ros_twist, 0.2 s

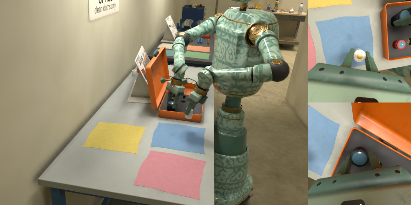R 447 118 67, 17 6 -98, 30 -95 0, 47. L 422 332 126, 24 -24 -94, -69 -73 1, 33. Base. Camera 901 1540 726, -22 -89 -40, -97 22 5

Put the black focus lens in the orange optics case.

right_twist: {linear: {x: 0.001, y: 0.002, z: -0.025}, angular: {x: 0.00, y: 0.00, z: 0.00}}
right_gripper: {position: 0.037}
left_twist: {linear: {x: 0.000, y: 0.000, z: 0.000}, angular: {x: 0.00, y: 0.00, z: 0.00}}
left_gripper: {position: 0.000}
cmd_vel: {linear: {x: 0.000, y: 0.000}, angular: {z: 0.00}}
